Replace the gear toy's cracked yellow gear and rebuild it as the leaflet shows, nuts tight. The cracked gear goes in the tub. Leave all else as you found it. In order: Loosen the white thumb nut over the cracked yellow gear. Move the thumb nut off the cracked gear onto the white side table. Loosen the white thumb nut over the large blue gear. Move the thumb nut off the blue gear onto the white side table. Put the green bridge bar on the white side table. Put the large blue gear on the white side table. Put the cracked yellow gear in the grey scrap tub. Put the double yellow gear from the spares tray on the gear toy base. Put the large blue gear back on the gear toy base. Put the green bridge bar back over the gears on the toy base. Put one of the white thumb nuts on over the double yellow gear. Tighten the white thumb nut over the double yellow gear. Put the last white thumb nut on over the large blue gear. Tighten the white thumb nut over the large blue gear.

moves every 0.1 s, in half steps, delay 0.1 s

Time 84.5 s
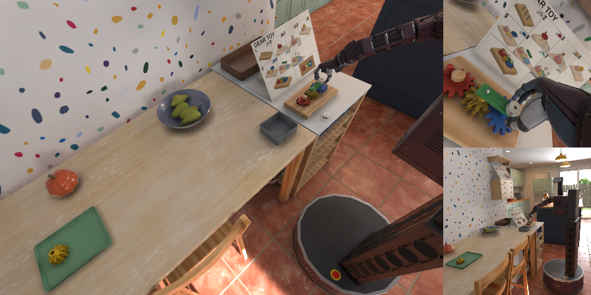C553 R602677472501600499445501584031t513517605i520561605m505561606r492534554l482532549e674604437

R498500498500618500500e414506509
R498500496500618498500e386468509
R498500496500620498500e370444501
R502498498500618496500t500504500i500496500m501496500
R500492500502584498500t500506500i500495500m501494500e400452482
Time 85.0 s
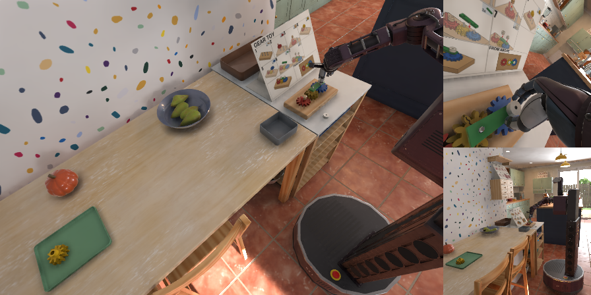C553 R602677472499600499542501591031t513517605i520561605m505561606r492534556l482532550e652603438

R500494498502540498500t500503500i500499500m500498500e445470486
R500494498500512500500t501513497i499494499m500493498r500500499l500501499
R500498498500500500500t501516495i499492498m499492497r500500497l501500498e490490497
R500500500500464500500t501516495e512478501
R500498500500420498500t501514496l501500498e555478510
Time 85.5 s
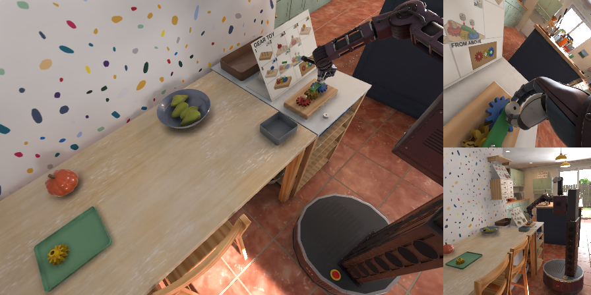C553 R602677472500600500573500569021t513523604i520556605m505556605r492534554l482533549e638596435

R502498498500392498500t501513497i499495499m500494498r500500498l500500498e598498516
R500500498500382500500t501512497m500495498r500500498l500500498e624524514
R500498496500380502500t500511497i500496499m500496498r500500498l500500498e635542505
R500498498500380502500t500509498i500497499m500497499r500500498l500500498
R500498498500382500500t499508498r499500498l500501498e598522490
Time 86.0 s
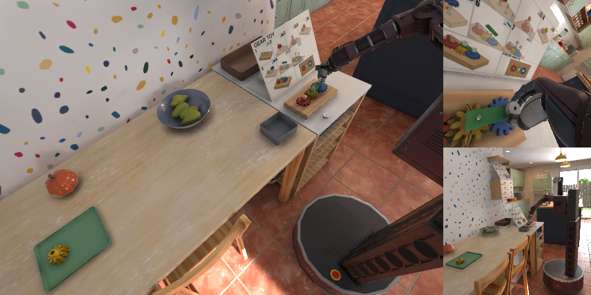C553 R602677472500600500495500600021t513523604i520556605m505555605r492534551l483533546e660598438

R500498498500384500500t499507498m501497499r499500498
R500498498500402502500r500501498
R500498498502428504500t500508498r500501499l500501500
R498498498502446502500t500510498i499495499m500495498r500501499
R498498500502452500500t500511497m499494498r500501499l500501499
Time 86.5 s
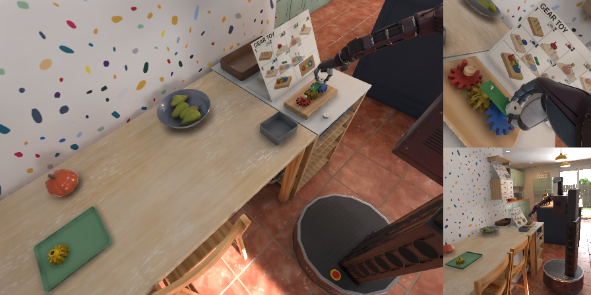C553 R602677472500600500420501560021t513523604i520556605m506556605r492534548l482534544e673598437

R498498500502452500500e518538499
R498498500500444500500m500495499r500501499
R500498500500432500500m500497499e515584493
R500498498500424500500t500510498i500496499
R500498498498412500500i500497499m500498499
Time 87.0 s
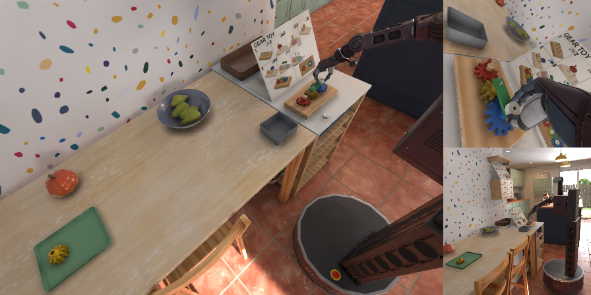C553 R602677472501600500401501517021t513522604i519556605m505555605r492536547l482535543e675607436

R500498498498396500500t499508498
R498498496498416502500t499503499i500498499m500499499
R498498496500456502500t500499500i499500500m499500500
Rt500498500i500503500m500503500
Rt500496500i500505501m500505501
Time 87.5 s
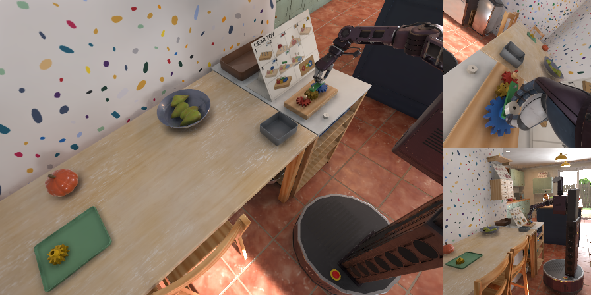C553 R601677473499600500412499452022t513521604i520556605m505556605r492536547l482535543e661616437

Ri500504500m500504500
Rm500503500r500500501l500500501
Rt499499500l500499502
R500498498500498500500r500498505
Rr500499503l500499505
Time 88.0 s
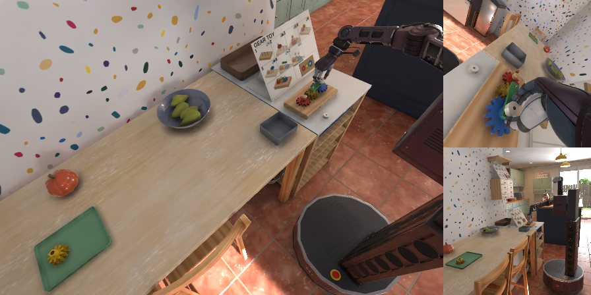C553 R602677473500600500413500451031t513517604i519561605m505561605r492536548l482534544e661616437

Rl500500503
R500500496500514500500r500500502l500500502
R500500496500556498500l500500501e562482497
R502498498500590498500l500500501
R502496496500594500500r500500502l500500501
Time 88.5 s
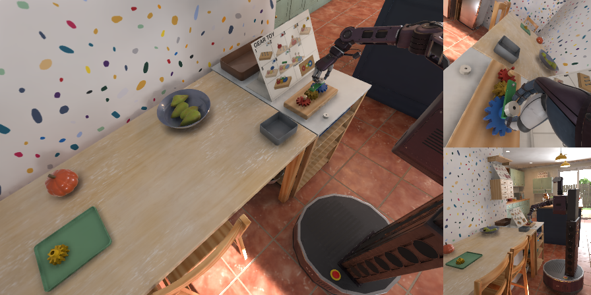C553 R601677473501600500404501473032t512517604i519561605m505561605r492534553l482534548e665615437

R500496496502584502500l500500501e546452496
R498498498502578502500r500500502
R500498496500570502500l501499502
R500498494498564502500
R500498494498560502500
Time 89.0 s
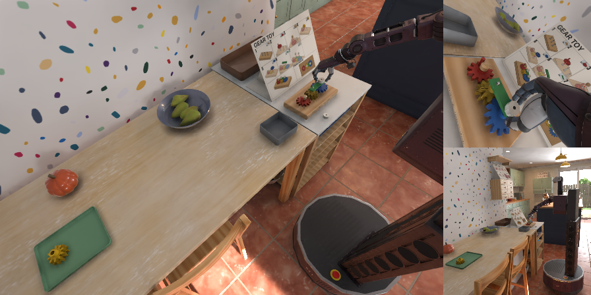C553 R602677472501600500409501541032t512517604i519561605m505561605r492534555l482533550e675603436

R498498498500566502500
R498498500500584500500
R498498500502600500500e486548501
R498498500502612500500
R498498500502618500500m500501500e431524510
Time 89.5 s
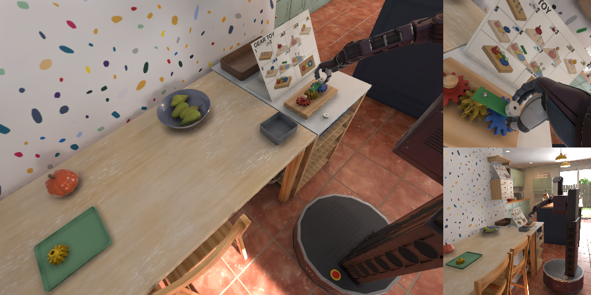C553 R602677472500600499457501590032t512517604i519561605m505561605r492534555l482533550e674605437

R498498498500618500500e401488512
R498500498500618498500e382464508
R500500498500620498500
R500496498500614498500t500505500i500496500m500495500
R500492498502576498500e402450482
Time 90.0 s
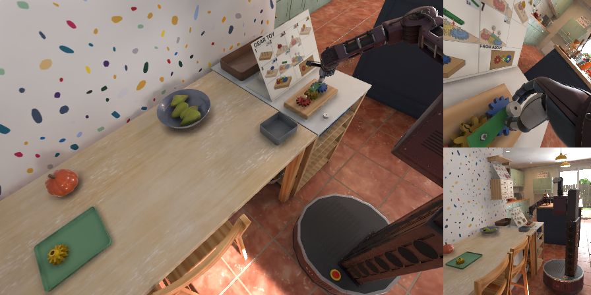C553 R602677472499600499554501584032t512517604i519561605m505562605r492534555l482533550e651603438

R498492498502532498500t500505500i500496500m500495500e447470488
R500496498i500499500m500499500e479482494
R502500498498496500500t501512497i500495499m500494498r500500499l500500498e496490498
R500498498500456500500t502521493i499491498m500490496r500500497
R500498498500412498500t502522492i499491497l501500498
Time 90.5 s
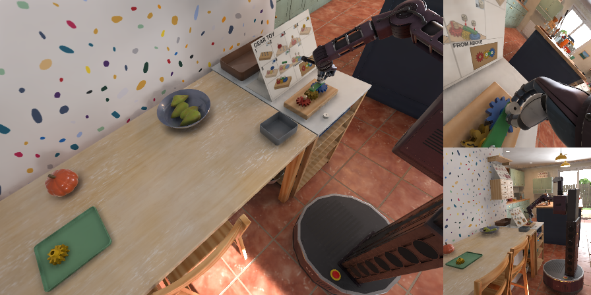C553 R602677472500600500570500572021t513523604i520556605m505556605r492534555l482533549e638596435

R502498498500388500500t501520494i499492498m500490497l501500498e600502516
R502498498500382500500t501517495i499493498m500492497r500500498e628532514
R500498498500380502500t500515496i499494499r500500498l500500498e635548505
R500498500500380502500t499512496i500495499m500494498r500500498l500500498
R500498500502382502500t498510497i500497499m500496498r500500498e584516491
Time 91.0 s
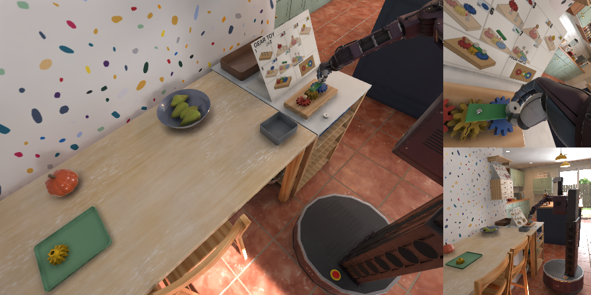C553 R602677472500600499481501598020t514523604i519555605m505556605r492534551l483533546e661598438

R500498498502386500500t498507498i500498499m500497499r500500498l500500498
R500498498502408502500t498506499i500499500l500501498
R500498500500432502500t499507498i500497499r499501499l500501499
R500498500500446502500t499510497i499496499m500494498r499501499e494488500
R498498502502452502500l500501499
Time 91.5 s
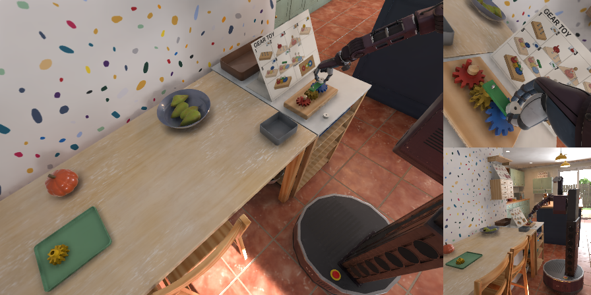C553 R602677472501600499416501555021t513523604i520556605m505557605r492534549l482534544e672596437

R498498502502452500500r500501499e524552498
R500498500500440500500t499513497i500496499
R500498500500428500500r500501499l500501499e508584495
R500498500500420500500i500495499
R500498500500406500500t498512496i499496499
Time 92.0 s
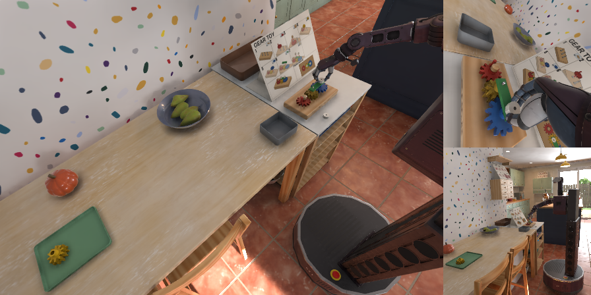C553 R602677472501600500400501506020t514523604i520555605m505556605r491536547l482535543e675608436

R498498500500398502500t498508498i499497499m500496499
R498498498498426502500t499502500i500499500m500498500
Rt500499500i500501500m500501500
R500498498500492500500t500497500i500503500m500503500
R500498498500504500500t499496500i500504500m500505500
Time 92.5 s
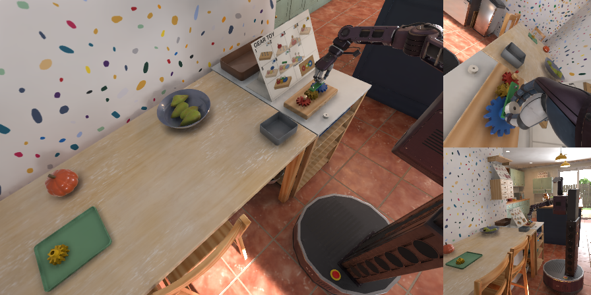C553 R602676473499600500412499452023t515521605i520557605m505557605r491536547l482535543e661616437

R500500498500544498500e546484498
R502500498502586498500t499497500m500502500r500500501l500499501
R504498496500596500500i500501500r500499504l500500502
R500496494500586502500t499499500i500501500r500499503l500499503e550454496
R498496496500578502500r500499505l501498505
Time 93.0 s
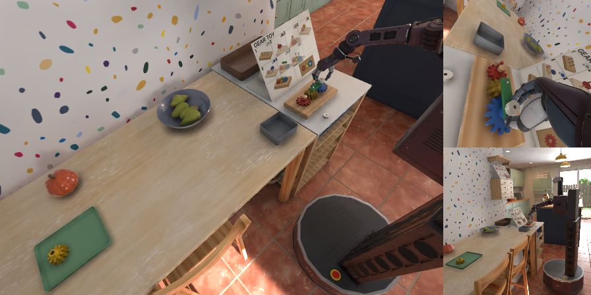C553 R602677473501600500400501502031t514517605i520560605m505561605r492535549l481535544e673612436

R498498496500572502500i500501500m500501500r500499504
R500498494500564502500r500499504l500500502e506468502
R500498494498562500500l500500501
R500498498498564500500r500500502l500500501
R498498500500580500500
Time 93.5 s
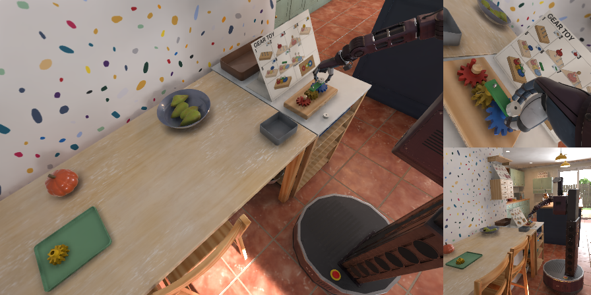C553 R602677472500600499418501557032t513517605i520561605m505562605r492534555l482533548e676602436

R498498500502598500500l500500501e486538501
R498496500502610500500
R498498500502616500500e437524509
R498502498500620500500l501500501e409496511
R498500496500620498500e386466509
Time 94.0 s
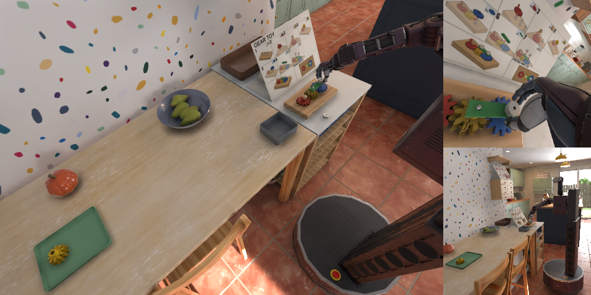C553 R602677472500600499492500600032t513517605i520561605m505562605r492534556l482533549e669608437

R498498496500620498500e367444499
R500496498502616496500t500504500i500497500m500497500
R500492500502584498500t500506500i500496500m500495500e394454483
R500496498500542498500i500496500e443474487
Rt500502499i499500500m500499500
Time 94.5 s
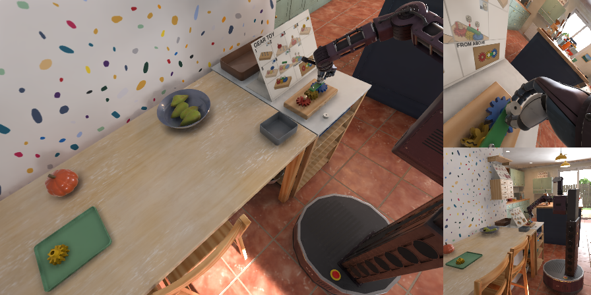C553 R601677473500600500571500570025t513521605i520558605m505558605r492534556l482533550e640598436

R502498498500500500500t500511497i499496499m500496498r500500498l500500499e492488497
R500500498500464500500t501518494i499493498m500493497l500500498
R500498498500420498500t502523492i499490497m500491496r500500497
R502498498500390500500t502523492i499490498m500491497l501500498e598496516
R502498498500382500500i499490497r500500498l501500498e626528516
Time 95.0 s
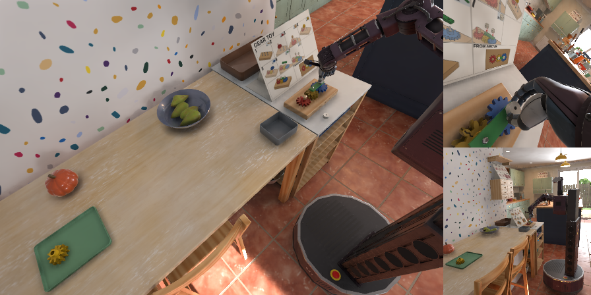C553 R602677472501600500545500589020t513524604i520556604m505556604r492534553l482533548e642593436

R500498498500380502500t501521492r500500498e639546507
R500496500502380502500t501518494i499492498m500492498r500500498l500500498
R500496498502382502500t500515495i499494498m500494498r500500498l500500498e594520490
R500498498500384500500t500512497i499495499m500495499r500500498
R500498498500402500500t500511497i499495499m500496499r500500498l500500498
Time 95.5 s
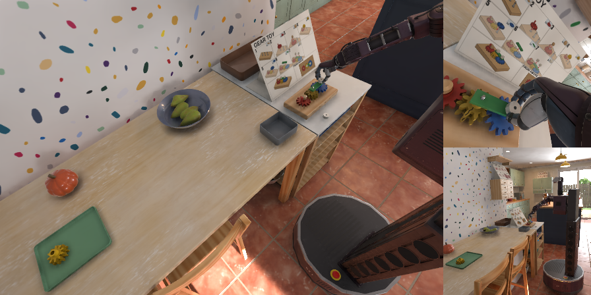C553 R602677472501600499448501585020t514524604i520556605m505556605r492534551l482533545e669599437

R500496498502426502500t500509497i499495499r500500498
R498498500502444502500t500509498r500501498l500501499e494486500
R498498500502450502500t500508498i499495499l500501499
R498498500500450500500t500509498e520544498
R498498500500440500500i499496499m500497498r500501499l500501499e524576494
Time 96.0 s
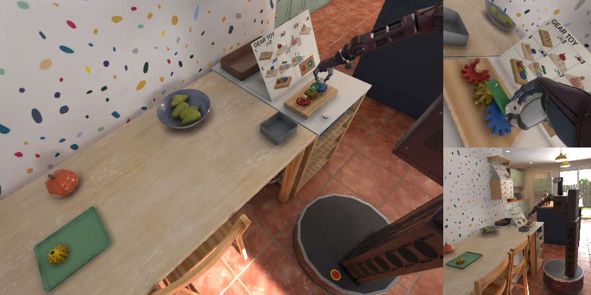C553 R602677472500600500409500542021t514523604i520556605m505555605r492534548l482534543e672597437

R500498498500428500500t499510497m500498499e510584495
R500498498500420500500
R500498498500408500500t498511497r499501499
R498498498500396502500t498509498m500497499
R498498496500424502500t499503500i500498500m500499500r500501500
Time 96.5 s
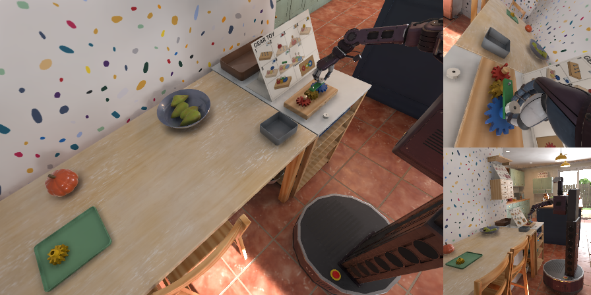C553 R602676473501600500403501475020t514524604i520557605m505556605r492536547l482535543e671613436

R498498496500464500500t500499500i500501500m500501500r501499500
R500498496500490498500t500497500i500503500m500503500
Rt500497500i500504500m500504500
Ri500502500
R500498498t500498500i500501500r500500501l500500501
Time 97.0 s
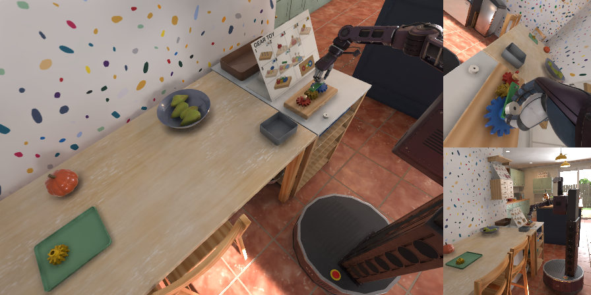C553 R602676472500600500413499451027t515520604i520560605m505559605r492535547l482535543e661616437

Rt499498500i500501500m500501500r499499505l500499503
Rm500501500r499500504
Rt498498500r499499503l500499504
R500498498500520500500m500501500r500500502
R500500498500562500500l500500503e566480497
R502500498500592500500r500500502
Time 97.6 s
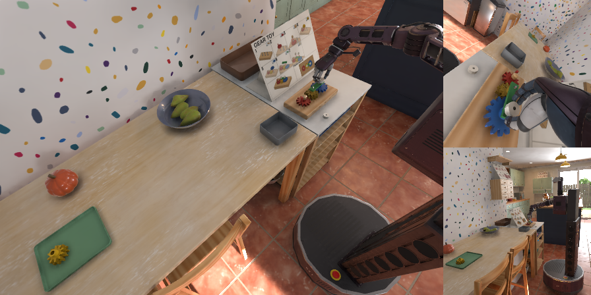C553 R601676473500600500411500455031t513517604i520561605m505561605r491534552l482534547e662616437

R502496496500592502500
R498496496500584502500r500500502e540448497
R498498496500576502500
R498498496500568500500r500500502l501500501e506454500
R500498494500562500500
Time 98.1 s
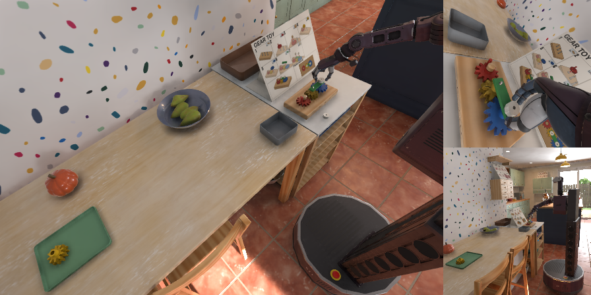C553 R602676473501600500404500527032t513517604i520561605m505561605r492534554l482534549e675605436

R500498496500562502500
R498498496500570502500l500499500
R498498498500588500500l500499500
R498498500500604500500e474540504
R498496502502614500500
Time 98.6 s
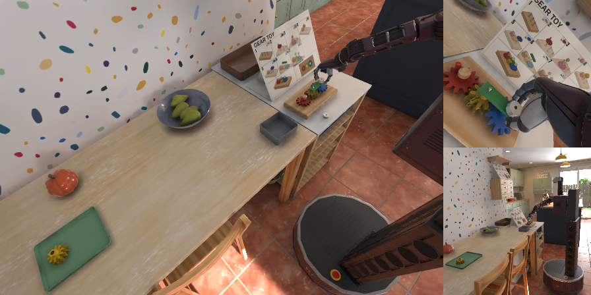C553 R602677472501600499436501577032t513517604i520561605m505561605r492534555l482533550e675604436

R498498500502618500500e425518510
R498500498500620500500e400484510
R498500498500620498500e380460506
R500500498500618496500
R500496498502608496500t500505500i500496500m500496500
